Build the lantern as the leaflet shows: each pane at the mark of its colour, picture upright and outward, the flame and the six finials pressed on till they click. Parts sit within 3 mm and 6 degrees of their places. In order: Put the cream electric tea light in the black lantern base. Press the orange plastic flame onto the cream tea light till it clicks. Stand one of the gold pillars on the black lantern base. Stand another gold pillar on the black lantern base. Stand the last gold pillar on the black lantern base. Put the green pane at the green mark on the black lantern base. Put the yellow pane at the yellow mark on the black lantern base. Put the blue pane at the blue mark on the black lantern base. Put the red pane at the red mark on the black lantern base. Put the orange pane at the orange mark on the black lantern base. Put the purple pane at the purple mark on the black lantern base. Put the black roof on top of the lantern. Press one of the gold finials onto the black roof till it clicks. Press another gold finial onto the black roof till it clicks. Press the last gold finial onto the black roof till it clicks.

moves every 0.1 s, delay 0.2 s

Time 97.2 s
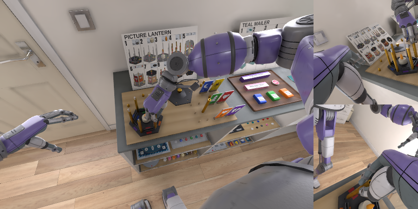C555 R498611313494600498428495431003t515537624i524553625m506555625r489544556e580535317 L422599292538588527466540415096t515512623i521394624m504394625r487393622e416590195 E479555

R500504500
hold
hold
Rt501510497i498495498m500494497
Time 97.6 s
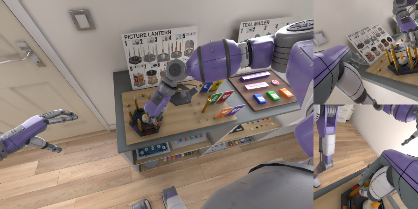C555 R498615313494600498428495431003t515537624i524553625m506556625r489544556e580536317 L422599292538588527466540415096t515512623i521394624m504394625r487393622e416590195 E479555

Rt500503499i499498499m500498499
R500500500t500499500i500501500m500501500
Rt500499500i500501500
Rt500499500i500502500m500502500
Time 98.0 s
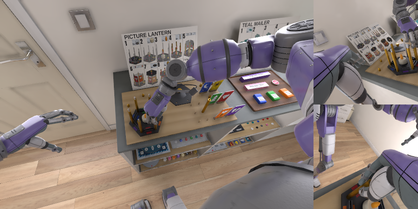C555 R498614313494600498428495431005t515535624i524554625m507556625r489544556e580536317 L422599292538588527466540415096t515512623i521394624m504394625r487393622e416590195 E479555

Rt500498500i500502500m500503500
Rt500494500i500508500m500507500r500499502
Rt500492500i500511500m500509500r500499505
Rt501495500i500508500m500506500r500499505
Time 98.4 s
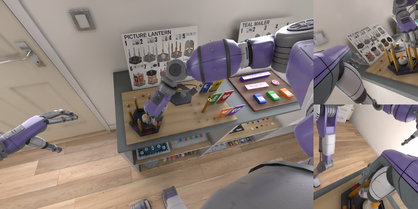C555 R498615313494600498428495431011t514533624i524557625m507560625r490543556e580536317 L422599292538588527466540415096t515512623i521394624m504394625r487393622e416590195 E479555

Rt501499500m500502500r500499505
Rr500499505
Rr500498504
R500499500r500499503
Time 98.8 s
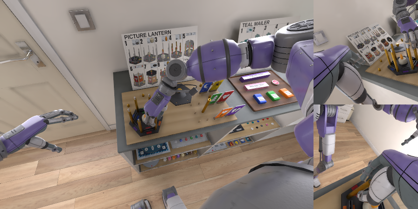C555 R498615313494600498428495431022t515528624i524565625m507566625r490542563e580536317 L422599292538588527466540415096t515512623i521394624m504394625r487393622e416590195 E479555

hold
R500497500
R500492500
R500484500
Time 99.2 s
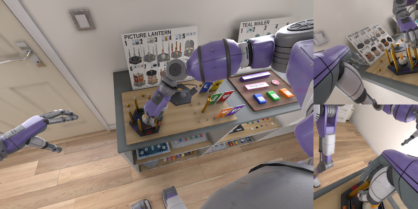C555 R498614313494600498428495431022t515529624i524565625m507565625r490541566e580536317 L422599292538588527466540415096t515512623i521394624m504394625r487393622e416590195 E479555

R500471500
R502461501500499500500
R510465504500495500500
R520475508500490499500
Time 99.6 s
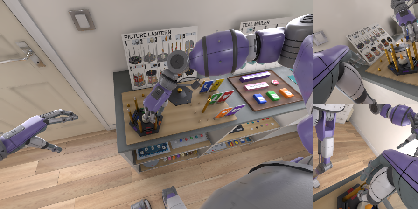C555 R498602313494600499428495430022t515529624i524565625m507565625r490541566e583530316 L422599292538588527466540415096t515512623i521394624m504394625r487393622e416590195 E479555

R532489513500485499500
R542501517500480499500
R546507519500478498500e505499497
R547509520501477498500e503498498
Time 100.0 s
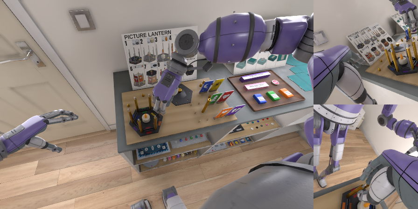C555 R512596318495600498445496416022t515529624i524565625m507565625r490541566e588528313 L422599292538588527466540415096t515512623i521394624m504394625r487393622e416590195 E479555

R547509520501477498500
R547509519501477498500
R549510520501476498500
R548510520501477498500
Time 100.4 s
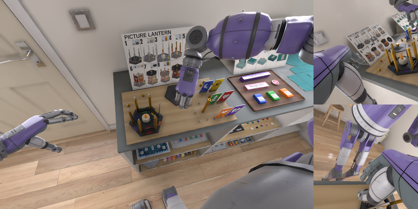C555 R530599326497600498473497404022t515529624i524565625m507565625r490541566e590528312 L422599292538588527466540415096t515512623i521394624m504394625r487393622e416590195 E479555

R547509519501478498500
R546510519501478498500
R538513515501481499500
R528516511501486499500e499501500
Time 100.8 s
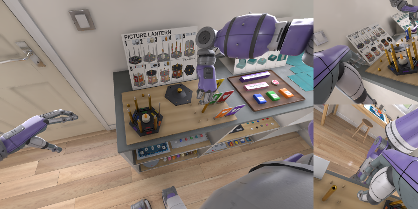C555 R553603336499600499510499401022t515529624i524565625m507565625r490541566e591529311 L422599292538588527466540415096t515512623i521394624m504394625r487393622e416590195 E479555

R515523506501493499500
R505529503
R501527500501499499500
R501517500
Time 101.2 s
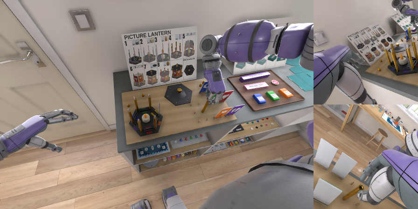C555 R561613339499600499523499403022t515529624i524565625m507565625r490541566e590532312 L421599292538588527466540415096t515512623i521394624m504394625r487393622e416590195 E479555

R500507500
hold
R500500500
hold
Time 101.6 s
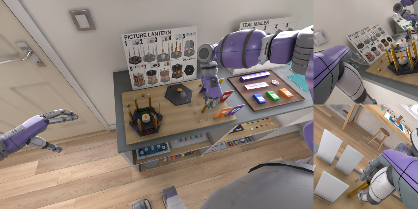C555 R561618339500600500524500403022t515529624i524565625m506565625r490541566e588534312 L422599292538588527466540415096t515512623i521394624m504394625r487393622e416590195 E479555

Rt500501500i500498500m500497500
Rt500504500i500495500m500495500
Rm500495500
Ri500495500m500495500
Rt500503501i500495500m500495500
Ri500495500m500494500
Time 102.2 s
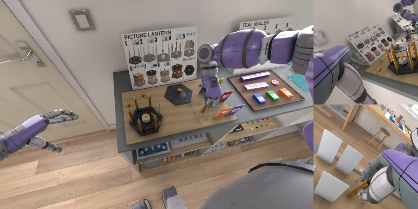C555 R561618339500600500524500403014t515532624i524561625m506561625r490541566e589534312 L421599292538588527466540415096t515512623i521394624m504394625r487393622e416590195 E479555

Rt500504500i499495500m500494500
Rt500502500i499495500m500499500
Rt500501499i500494500
Rt500509498i499497499m499496498
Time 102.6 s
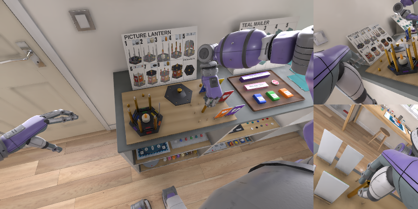C555 R561617339500600500524500403007t515533625i524555626m507555626r490541566e589534312 L421599292538588527466540415096t515512623i521394624m504394625r487393622e416590195 E479555

R500501500t501514496i499496498m499492497r500500497
Rt501515495i498497497m499492496
Ri499495497m500491496
R500498500t500513496r500500497
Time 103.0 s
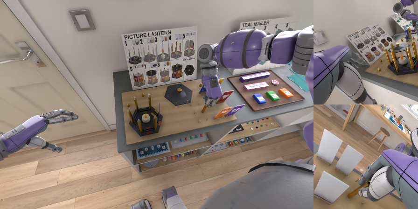C555 R561618339500600500524500403004t515535625i524554626m506555626r490541565e589534312 L421599292538588527466540415096t515512623i521394624m504394625r487393622e416590195 E479555

R500487500i498493498
R498475500500499500500r500500497
R492470499499492500500
R485472497499484500500t499514495i498492497r500501497
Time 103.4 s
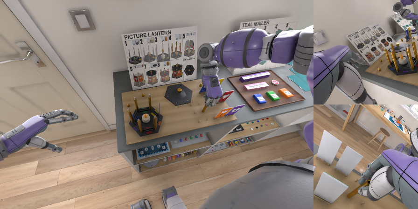C555 R561614339500600500524500403003t517536624i524554625m507554626r490541561e590532311 L422599292538588527466540415096t515512623i521394624m504394625r487393622e416590195 E479555

R473476496499473500500t499516494m499492496
R463478494499462499500i498491496r500501497e476488516
R458479493499458499500t499517494m499491496r500501498e469483519
R458479493499457499500e465479518
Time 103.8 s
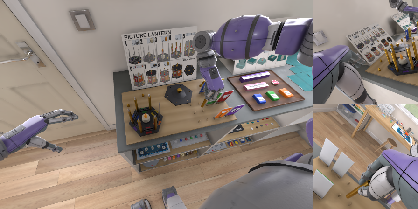C555 R554603338500600499547500412003t517536624i523554626m507554626r490541558e588529313 L421599292538588527466540415096t515512623i521394624m504394625r487393622e416590195 E479555

R457478493499456499500e460473516
R458478493499457499500e460473512
R457478493499456499500e460473509
R457479492500456498500e460471505
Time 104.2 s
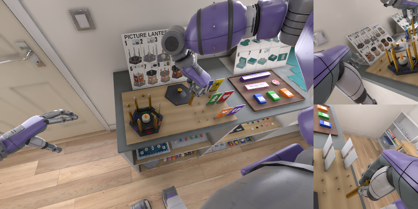C555 R536594334502600499591498458003t516536624i523554625m506554626r490542556e573519320 L422599292538588527466540415096t515512623i521394624m504394625r487393622e416590195 E479555

R458479492500458499500e465473501
R459478493500458499500t498517494r500501500
R463481493500462499500e475478497
R469484494500468500500e480476494
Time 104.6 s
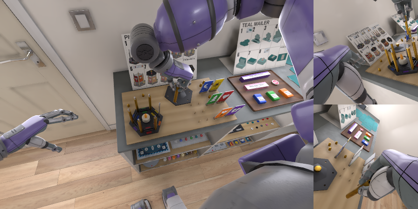C555 R514583331505600501594495532003t516536624i523554625m506554626r490542556e553505323 L421599292538588527466540415096t515512623i521394624m504394625r487393622e416590195 E479555

R480490496500479500500e488483495
R490496498500489500500
R497505500
R499509501
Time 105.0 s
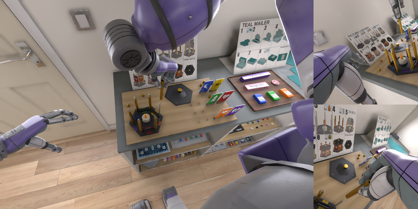C555 R503577329505600504574494567003t516536624i523554625m506554626r489543556e547497321 L422599292538588527466540415096t515512623i521394624m504394625r487393622e416590195 E479555

R500508500
hold
hold
hold
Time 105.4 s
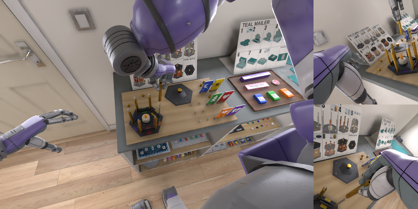C555 R502580328505600503572494569003t516536624i523554625m506554626r489543556e546499321 L422599292538588527466540415096t515512623i521394624m504394625r487393622e416590194 E479555

R500502501499500500500t498517494
R499505502498500500500
R499507502497500499500
R500508501
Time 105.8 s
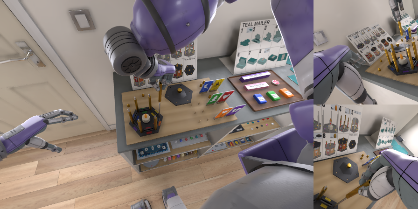C555 R502581329505600502572495569003t515536624i523554625m506554626r489543556e546500322 L422599292538588527466540415096t515512623i521394624m504394625r487393622e416590194 E479555

R500510500499500500500
R500512500
R500516501
R500523500
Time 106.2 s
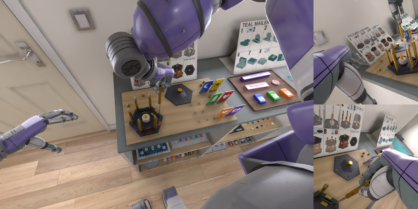C555 R502584329506600500572496569003t515536624i523554625m506554626r489543556e545502322 L422599292538588527466540415096t515512623i521394624m504394625r487393622e416590194 E479555

R500531500
R500537500
R500540500
R500539500
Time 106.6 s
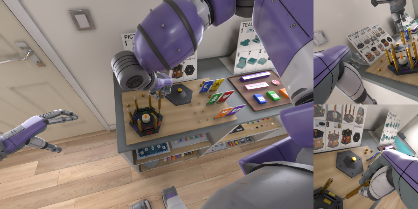C555 R502598329506600500572496569003t515536624i523554625m506554626r489543556e542511325 L422599292538588527466540415096t515512623i521394624m504394625r487393622e416590194 E479555

R500531500
R500523500e492513500
R500514499
R500508500
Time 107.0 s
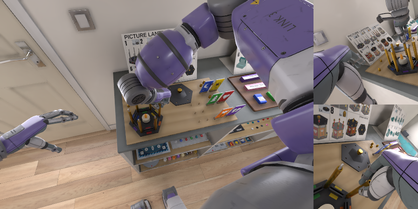C555 R502612329506600499572496569003t515536624i523554625m506554626r489543556e538520325 L422599292538588527466540415096t515512623i521394624m504394625r487393622e416590194 E479555

R500504500
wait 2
Rt499508498i499496499m500495498
Rt499500500i500499500m500499500
Rt500499500i500501500m500501500
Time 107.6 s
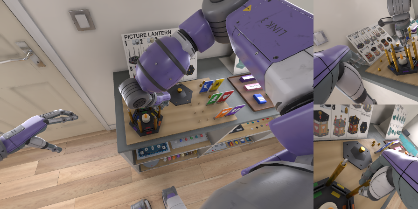C555 R502614329506600500572496569004t515536625i523554625m506554626r489543556e537521325 L422599292538588527466540415096t515512623i521394624m504394625r487393622e416590195 E479555

R500500500t500499500i500502500m500502500
Rt500499500i500502500m500503500
Rt500498500i500503500m500503500
Rt500492499i500510499m500511499r500498504
Rt500494500i500509500m500509499r500497506
Rt500497500i500506500r501497507
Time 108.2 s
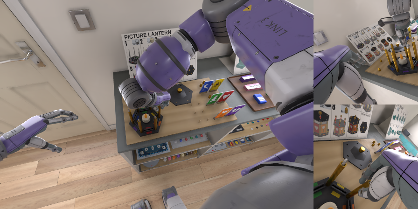C555 R502614329506600500572496569013t515531625i523559625m506559626r490543557e537521325 L422599292538588527466540415096t515512623i521394624m504394625r487393622e416590195 E479555

Rm500501500r500499505
Rr500500504
hold
R500499500
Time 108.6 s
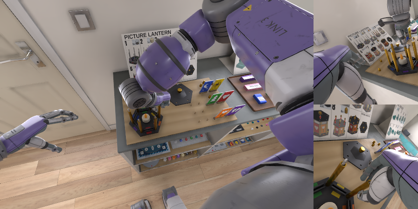C555 R502614329506600500572496569022t515528625i523565625m506566625r490540564e537521325 L422599292538588527466540415096t515512623i521394624m504394625r487393622e416590195 E479555

R500498500
R500494500
R500488500
R501477500
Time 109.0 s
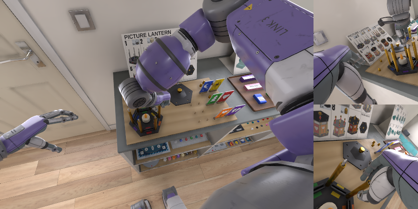C555 R502613329506600500572496569022t515528625i523565625m506565625r490540566e537521325 L422599292538588527466540415096t515512623i521394624m504394625r487393622e416590195 E479555

R501463500
R508460502500496499500
R519469505499492499500
R532482510499487499500
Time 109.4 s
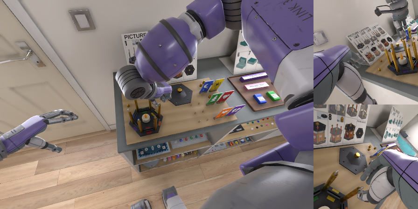C555 R503601329505600500572496570022t515528625i523565625m506565625r490540566e540514325 L422599292538588527466541415096t515512623i521394624m504394625r487393622e416590195 E479555

R543497513500482499500e561500493
R550504514500479499500e577517486
R553506514500478499500e585524475
R552506515501478499500e585528461
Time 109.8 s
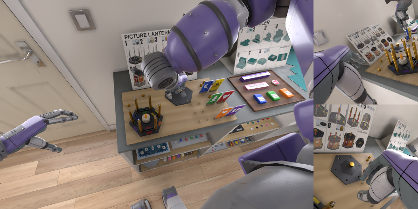C555 R521596335507600501550496586022t515528625i523565625m506565625r490540566e569511321 L422599292538588527466541415096t515512623i521394624m504394625r487393622e416590195 E479555

R552507514501478499500e583533447
R552505514502478499500e573530435
R553508514502478499500e561528428
R554506515502478499500e547521427
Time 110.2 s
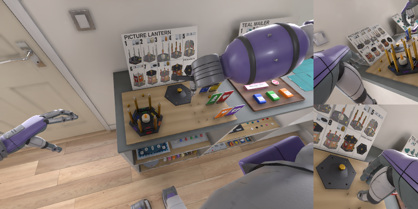C555 R544598341508600504519495598022t515528625i523565625m506565625r490540566e604523299 L422599292538588527466541415096t515512623i521394624m504394625r487393622e416590195 E479555

R553506515501478499500e533513436
R547507514501480500500e520508451
R538510512501485500500e510503470
R525517508501490500500
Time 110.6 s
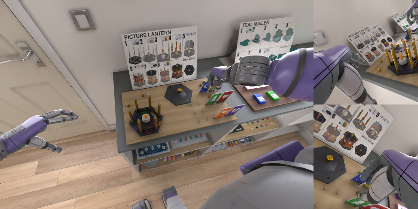C555 R566601348507599508486493599022t515528625i523565625m506565625r490540566e619530272 L421599292538588527466541415096t515512623i521394624m504394625r487393622e416590195 E479555

R511527504501495500500
R503529501
R500522500
R500513500
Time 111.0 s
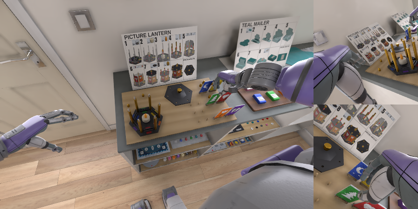C555 R573612350507599510476492597022t515528625i523565625m506565625r490540566e619530272 L422599292538588527466540415096t515512623i521394624m504394625r487393622e416590195 E479555

R500505500
hold
hold
Rt500504500i500498500m500497500
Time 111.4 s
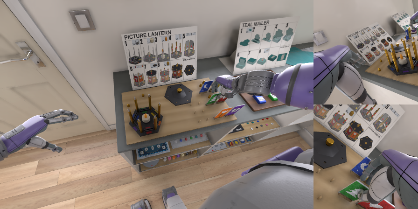C555 R573615350507599510477492597022t515528625i523565625m506565625r490540566e619530274 L421599292538588527466540415096t515512623i521394624m504394625r487393622e416590195 E479555

Rt500506500i500495500m500495500
Rt500506500m500495500
Rt500506500i500495500m500495500
Rt500505500i500495500m500495500
Rt500505500i500495500m500495500
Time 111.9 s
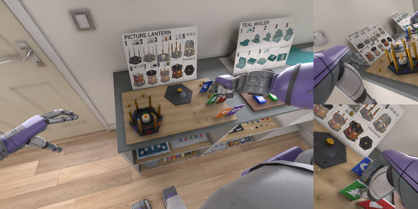C555 R573615350507599510477492597012t515534625i523561625m506560625r490540566e619530274 L421599292538588527466540415096t515512623i521394624m504394625r487393622e416590195 E479555

Rt500505500i500495500m500494500
Rt500506500i500495500m500494500
Rt500503499m500499499
Rt501509497i499497499m500497498
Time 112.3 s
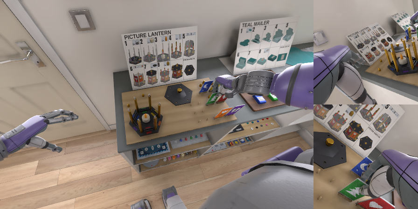C555 R573615350507599510477492597002t515538626i524555626m506555626r490540566e619530274 L421599292538588527466540415096t515512623i521394624m504394625r487393622e416590195 E479555

Rt502515494i499495497m499495496r500500497
Rt502519493i498493497m499492496
Ri498492497r500500497
R500498500i498491497m500491496r500500497
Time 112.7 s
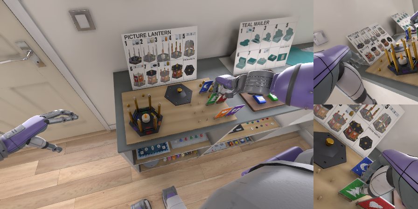C555 R573615350507599510477492597000t515540625i524555626m506555626r490540564e619530274 L421599292538588527466540415096t515512623i521394624m504394625r487393622e416590195 E479555

R500489500
R499478500500501500500r500500497
R494471499500506500500
R487469499500512500500r500501497
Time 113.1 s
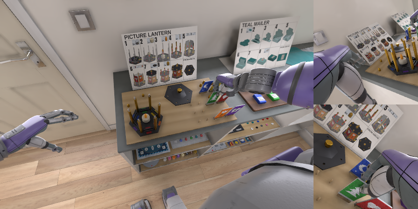C555 R573610350507599510477492597000t515540625i524555626m507555626r490540560e620530271 L421599292538588527466540415096t515512623i521394624m504394625r487393622e416590195 E479555

R476476499499523500500
R465484498499533500500
R459486499500540500500r500501498
R458487498500542499500
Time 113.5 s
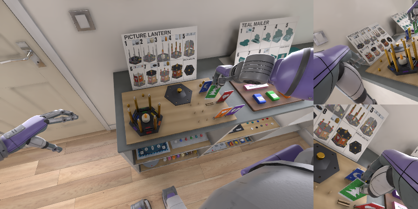C555 R563599349509599506510493599000t515540625i524554626m507555626r490541557e616528281 L421599292538588527466540415096t515512623i521394624m504394625r487393622e416590195 E479555

R456486498500542499500
R456486498500542499500
R457487497499542499500e431493550
R455487497499543499500e427483541
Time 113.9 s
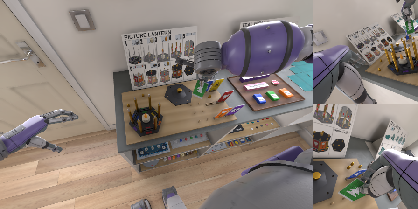C555 R545593348511599500567492574000t515540625i524554626m507555626r490542556e592525310 L422599292538588527466540415096t515512623i521394624m504394625r487393622e416590195 E479555

R455485497499543499500e428475530
R455484497500544499500e431472519
R457486497500543499500e436475511
R457486498500543500500e441478504
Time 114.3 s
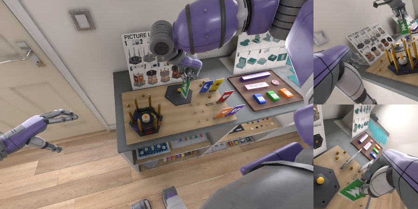C555 R526587346510599493598492518000t515540625i524554626m507555626r490542556e562516323 L422599292538588527466540415096t515512623i521394624m504394625r487393622e416590195 E479555

R457486498500543500500e451491501
R457485498500543501500e460503500
R458487497500542501500
R459487497500541500500
